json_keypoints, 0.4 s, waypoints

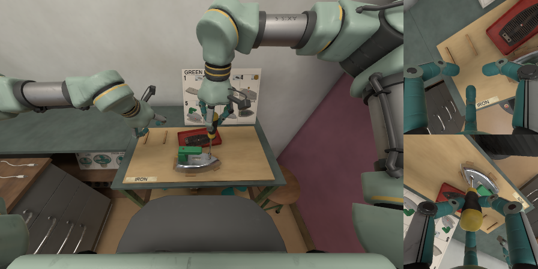R 422 -36 266, -1 1 -100, -21 98 1, 25, tips 0 -19 145, 19 10 145, -18 10 146. L 487 197 196, 48 -2 -88, 1 -100 3, 40, tips 0 28 132, 24 -14 133, -24 -14 133. Base. Camera 106 1 561, 67 0 -75, 0 -100 0
{"right": {"points": [422.9, -36.4, 385.7, 426.7, -57.6, 265.5, 417.4, -13.5, 265.9], "thumb": [0.0, -18.8, 144.8], "index": [19.1, 10.3, 145.2], "middle": [-18.5, 10.2, 145.6]}, "left": {"points": [429.0, 199.7, 301.2, 487.2, 167.3, 197.0, 486.5, 227.2, 195.2], "thumb": [0.0, 28.1, 132.4], "index": [23.9, -13.9, 132.6], "middle": [-24.3, -13.8, 132.8]}, "base": [0.0, 0.0, 0.000]}

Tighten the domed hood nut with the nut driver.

{"right": {"points": [424.2, -32.1, 385.7, 436.3, -37.4, 265.4, 407.8, -25.7, 266.0], "thumb": [1.0, 0.0, 135.0], "index": [-17.9, -5.7, 117.2], "middle": [17.4, -4.0, 120.5]}, "left": {"points": [428.0, 200.1, 301.6, 486.3, 167.9, 197.4, 485.6, 227.2, 195.6], "thumb": [0.0, 27.7, 133.1], "index": [23.8, -14.1, 132.9], "middle": [-24.3, -13.4, 133.2]}, "base": [0.0, -0.2, 0.000]}
